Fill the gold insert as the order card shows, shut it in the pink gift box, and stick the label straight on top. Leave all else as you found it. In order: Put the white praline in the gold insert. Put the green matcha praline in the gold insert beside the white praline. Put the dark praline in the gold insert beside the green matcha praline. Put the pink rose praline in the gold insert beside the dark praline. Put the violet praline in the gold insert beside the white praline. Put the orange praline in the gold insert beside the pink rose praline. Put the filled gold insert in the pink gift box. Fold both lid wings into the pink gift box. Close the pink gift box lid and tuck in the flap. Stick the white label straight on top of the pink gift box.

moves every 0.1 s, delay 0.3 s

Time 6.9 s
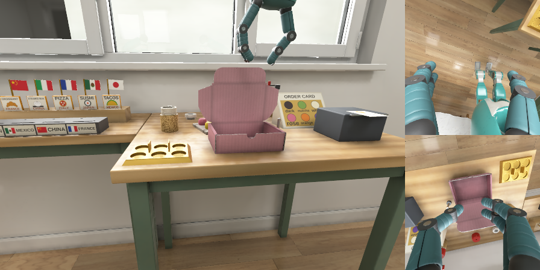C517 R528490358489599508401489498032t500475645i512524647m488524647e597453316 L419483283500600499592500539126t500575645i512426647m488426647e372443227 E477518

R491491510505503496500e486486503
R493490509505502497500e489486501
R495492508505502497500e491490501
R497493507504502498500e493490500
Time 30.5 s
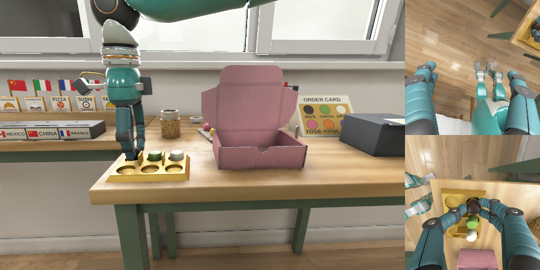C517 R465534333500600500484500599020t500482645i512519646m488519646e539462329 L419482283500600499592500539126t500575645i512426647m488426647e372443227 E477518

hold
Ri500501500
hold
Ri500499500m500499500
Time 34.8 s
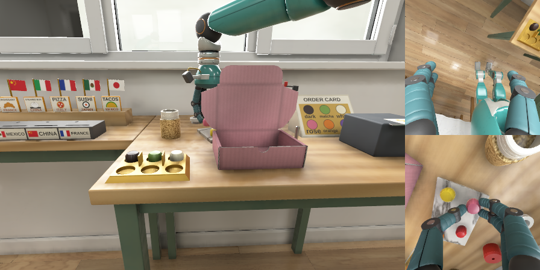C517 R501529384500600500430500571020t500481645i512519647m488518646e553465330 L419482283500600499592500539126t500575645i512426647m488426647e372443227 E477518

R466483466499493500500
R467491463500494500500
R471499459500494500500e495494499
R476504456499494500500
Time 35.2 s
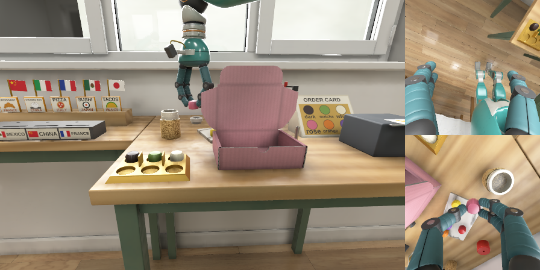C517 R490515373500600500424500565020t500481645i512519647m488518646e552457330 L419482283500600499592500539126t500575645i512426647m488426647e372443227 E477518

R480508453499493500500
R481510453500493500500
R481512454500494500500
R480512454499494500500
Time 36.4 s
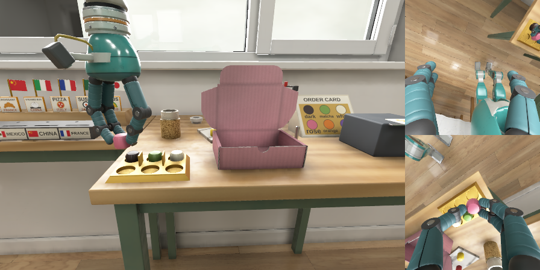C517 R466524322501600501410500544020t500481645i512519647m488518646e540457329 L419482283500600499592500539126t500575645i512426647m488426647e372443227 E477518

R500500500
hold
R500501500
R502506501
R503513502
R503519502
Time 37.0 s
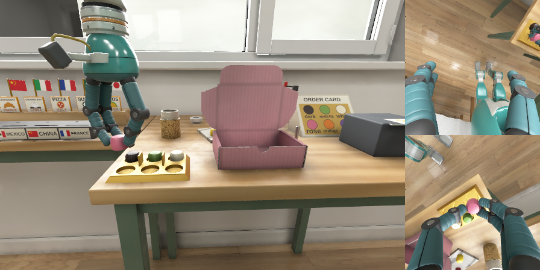C517 R465524322500600500410500543020t500481645i512519647m488518646e540457329 L419482283500600499592500539126t500575645i512426647m488426647e372443227 E477518

R502521501
R501519500501500500500
R500516500t500502500i500497499m500499500
R500509500t500501500i500499500
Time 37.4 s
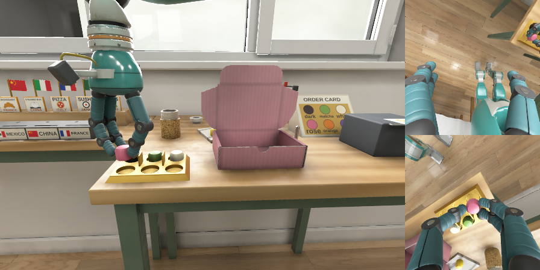C517 R466530322500600500410500543020t500481645i512519647m488518646e541460329 L419482283500600499592500539126t500575645i512426647m488426647e372443227 E477518

Rt500499500i500501500m500501500
Rt500498500i500502500m500502500
Ri500503500m500503500
Ri500502500
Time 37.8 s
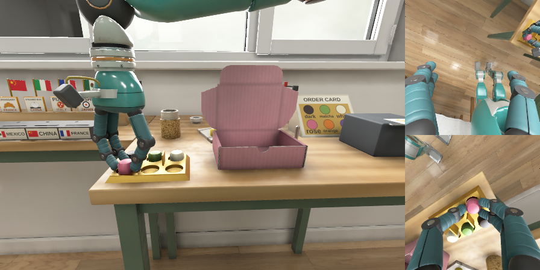C517 R466535322500600500410500543021t500480645i512519647m488518647e540464329 L419482283500600499592500539126t500575645i512426647m488426647e372443227 E477518

Rt500499500m500502500
hold
hold
Rt500499500m500501500
hold
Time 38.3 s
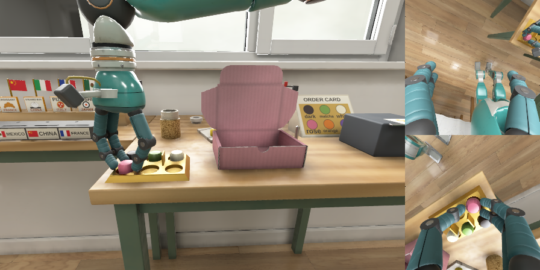C517 R466535322500600500410500543027t500478646i512522647m488521647e540464329 L419482283500600499592500539126t500575645i512426647m488426647e372443227 E477518

hold
R500490501t500497500i500503500m500503500
R501480503500498500500
R504478512500492500500i500502500
R508482522499485500500
R511485531499482500500
R513487535500481500500e512491500
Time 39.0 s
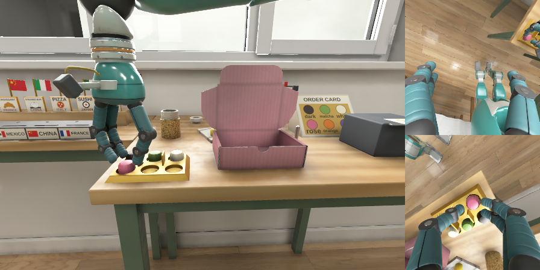C517 R467531323500600501409499542031t500475646i512524647m488524647e541462329 L419482283500600499592500539126t500575645i512426647m488426647e372443227 E477518

R514487536501481500500e512492500
R515485537500481500500
R518487537500481500500
R519484538501481501500
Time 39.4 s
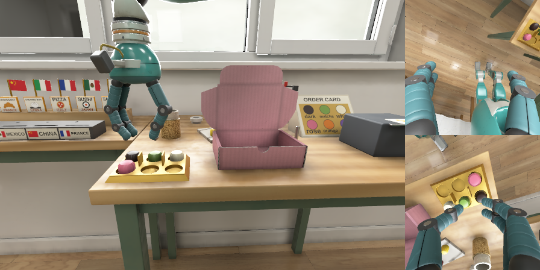C517 R471525335500600500402500519033t500475646i512524647m488524647e546459329 L419483283500600499592500539126t500575645i512426647m488426647e372443227 E477518

R522486536501481500500
R524486534500481500500
R527487531500480500500
R530488528500480500500e514493499
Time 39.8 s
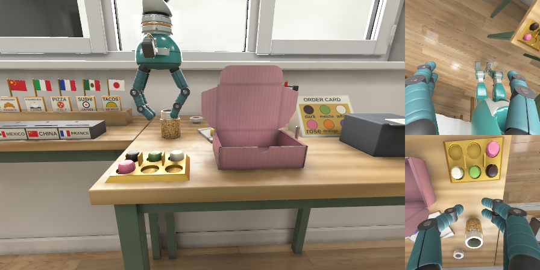C517 R478518351500600500400500491033t500475646i512524647m488524647e550457330 L419482283500600499592500539126t500575645i512426647m488426647e372443227 E477518

R533490526501481500500
R534493523501481500500
R537500521500481500500
R538505518500481500500
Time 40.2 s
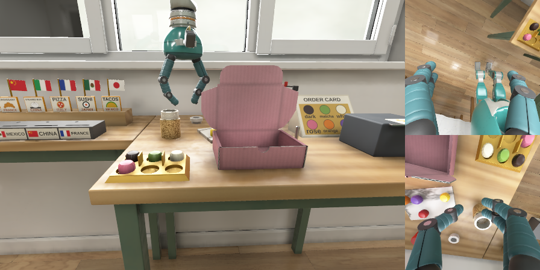C517 R489512365500600500407500463033t500475646i512524647m488524647e555456330 L419482283500600499592500539126t500575645i512426647m488426647e372443227 E477518

R539511515501481500500
R540514513501481500500
R541518511500481499500e526504494
R540520510500481499500
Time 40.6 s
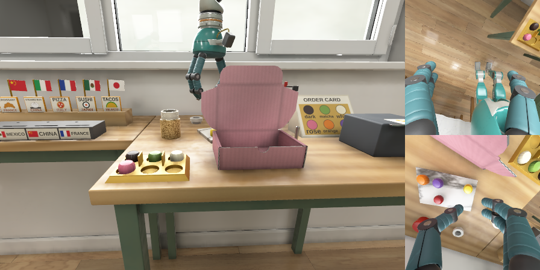C517 R504512374500600500421500439033t500475646i512524647m488525647e564456329 L419482283500600499592500539126t500575645i512426647m488426647e372443227 E477518

R532516508500485500500
R523511505500490500500
R512506503501495500500
R505503501501498500500
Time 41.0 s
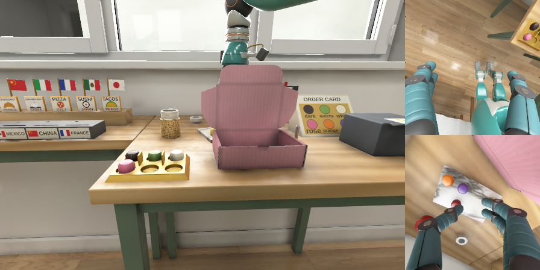C517 R521519380500600500441500419033t500475646i512524647m488525647e575458327 L419482283500600499592500539126t500575645i512426647m488426647e372443227 E477518

hold
hold
hold
R500506500
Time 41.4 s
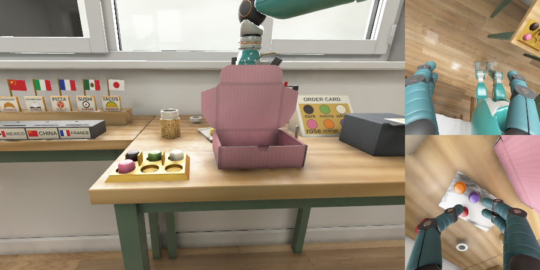C517 R527522381500600501449500414033t500475646i512524647m488525647e579460326 L419482283500600499592500539126t500575645i512426647m488426647e372443227 E477518

R500513499
R501521499
R501524499t500504500i500495500m500496500
R500522499t500505500m500495500
R500516500t500505500i500495500m500495500
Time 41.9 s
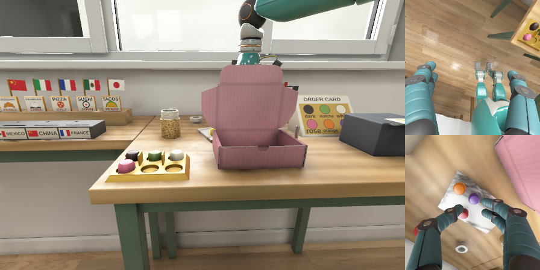C517 R528524381500600501449500414033t500475646i512524647m488524647e579461326 L419482283500600499592500539126t500575645i512426647m488426647e372443227 E477518

R500508500t500505500i500494500m500495500
Rt500501500i500499500m500499500
R500500500t500504499i500497499m500497499
Rt500504498
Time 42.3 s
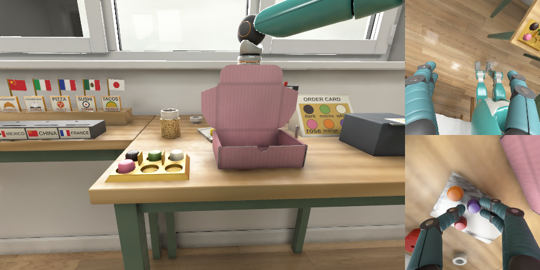C517 R528533381500600500449500414024t500479646i512520647m488520647e579465326 L419482283500600499592500539126t500575645i512426647m488426647e372443227 E477518

R500498500t500506498i500496499m500496499
R499488500
R496477499t500504499e498486500
R484467496
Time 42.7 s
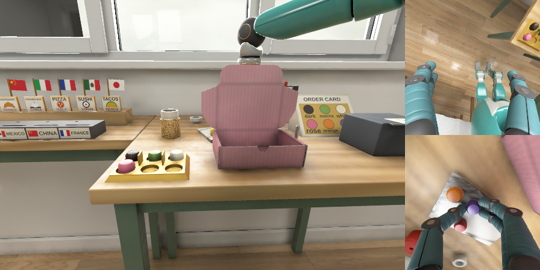C517 R528534381500600500449500414021t500481645i512518647m488519646e579465326 L419482283500600499592500539126t500575645i512426647m488426647e372443227 E477518

R471462493
R459465490499500500500
R454471487
R450478483
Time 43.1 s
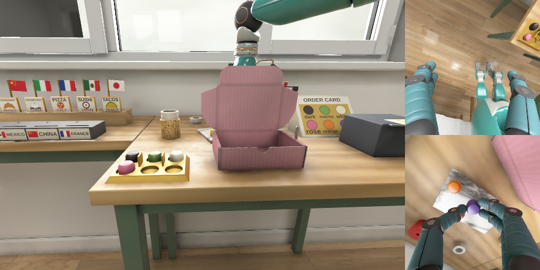C517 R523524379500600501449501414020t500481645i512518647m488519647e578461326 L419482283500600499592500539126t500575645i512426647m488426647e372443227 E477518

R450484479e469491504
R454492472
R459498464
R467506457
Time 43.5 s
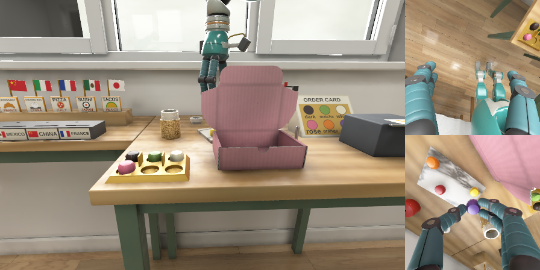C517 R504512373500600500449500414020t500481645i512518647m488518647e566457329 L419482283500600499592500539126t500575645i512426647m488426647e372443227 E477518

R476512453
R485517449e504503500
R492519448e505502500
R498519448
